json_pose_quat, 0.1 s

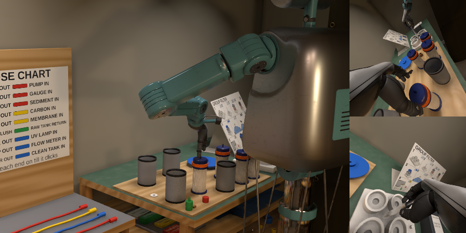R 513 -345 171, 0 -1 -100, 99 -14 1, 13, tips 14 32 124, 24 60 125, 5 60 125. L 365 139 174, 0 0 -100, -71 70 0, 77, tips 15 -1 124, 24 -92 125, 6 -93 125. Base. Camera -934 1183 658, 80 -56 -21, -57 -82 3
{"right": {"position": [0.513, -0.345, 0.171], "rotation": [0.005, 0.755, 0.656, -0.002], "gripper": 0.013, "thumb": [0.014, 0.032, 0.124], "index": [0.024, 0.060, 0.125], "middle": [0.005, 0.060, 0.125]}, "left": {"position": [0.365, 0.139, 0.174], "rotation": [0.000, 0.386, -0.922, -0.002], "gripper": 0.077, "thumb": [0.015, -0.001, 0.124], "index": [0.024, -0.092, 0.125], "middle": [0.006, -0.093, 0.125]}, "base": [0.000, 0.000, 0.000]}

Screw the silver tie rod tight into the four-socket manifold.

{"right": {"rotation": [-0.003, 0.585, 0.811, -0.001], "gripper": 0.012, "thumb": [0.013, 0.033, 0.123]}, "left": {"index": [0.024, -0.093, 0.125]}}
